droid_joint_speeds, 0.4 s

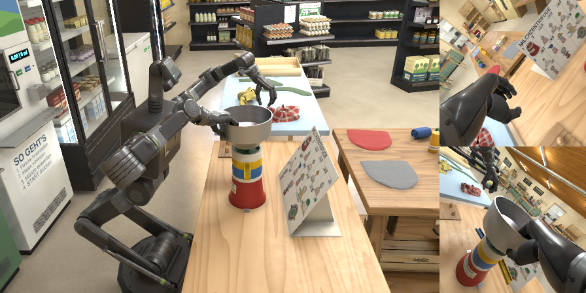R joints 145 62 -95 135 -81 46 -145, 375 -78 343, 25 29 -92, 59 71 38, 0, tips 15 37 124, 21 50 125, 4 51 123, -13 58 121, -28 75 109. L joints 139 78 -96 110 94 -82 24, 460 361 303, 0 0 -100, -98 17 0, 28, tips 15 -25 124, 21 -68 125, 4 -68 125, -13 -68 122, -27 -71 110. Torso joints 174. Base. Camera 678 -1235 922, -24 85 -47, 97 25 -4

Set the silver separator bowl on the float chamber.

[-0.06, 0.02, -0.03, 0.03, -0.09, -0.04, 0.01, 1.00, 0.000, 0.000, 0.000, 0.000, 0.000, 0.000, 0.000, 0.000, 0.000, 0.000, 0.000, 0.000, 0.000, 0.000, 0.000, 0.00, 0.00, 0.00, 0.00, 0.00, 0.00, 0.00, 0.70, 0.000, 0.000, 0.000, 0.000, 0.000, 0.000, 0.000, 0.000, 0.000, 0.000, 0.000, 0.000, 0.000, 0.000, 0.000, 0.000, 0.000, 0.000, 0.000]
